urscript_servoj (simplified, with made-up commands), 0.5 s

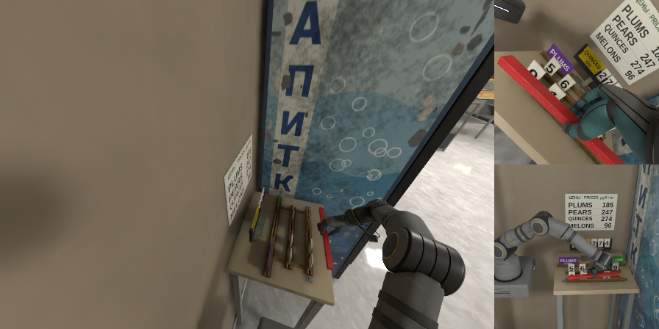R joints 22 47 5 77 40 79 -127, 505 -16 81, -1 17 -99, -6 98 17, 16, tips 13 23 104, 18 52 106, 3 52 105. Torso joints 569. Base. Camera 25 183 709, 79 23 -57, 28 -96 0
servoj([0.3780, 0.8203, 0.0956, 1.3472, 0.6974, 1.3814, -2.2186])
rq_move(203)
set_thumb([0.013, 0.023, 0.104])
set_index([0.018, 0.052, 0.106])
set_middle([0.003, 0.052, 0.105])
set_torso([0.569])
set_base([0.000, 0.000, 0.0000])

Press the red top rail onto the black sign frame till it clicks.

servoj([0.2378, 0.6489, 0.1611, 1.4305, 0.8094, 1.3255, -2.0322])
rq_move(251)
set_thumb([0.013, 0.028, 0.103])
set_index([0.018, 0.050, 0.105])
set_base([0.000, 0.000, 0.0001])
